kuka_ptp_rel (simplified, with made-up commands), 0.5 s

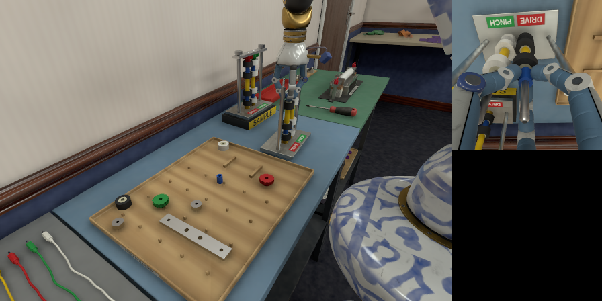R joints 11 31 -30 96 17 58 -105, 459 -262 956, 0 0 -100, 52 85 0, 14, tips 0 -16 147, 13 7 147, -13 7 147. Torso joints 515. Base. Camera 184 442 1220, 50 -69 -52, -82 -57 -4

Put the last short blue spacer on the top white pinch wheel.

PTP_REL {A1 -4.34, A2 -5.69, A3 -3.25, A4 -5.76, A5 -3.10, A6 11.04, A7 4.25}
GRIP(26.2)
SET_thumb({thumb_x 0.0, thumb_y -7.0, thumb_z 0.4})
SET_index({index_x 5.4, index_y 2.9, index_z 0.2})
SET_middle({middle_x -5.3, middle_y 2.9, middle_z 0.2})
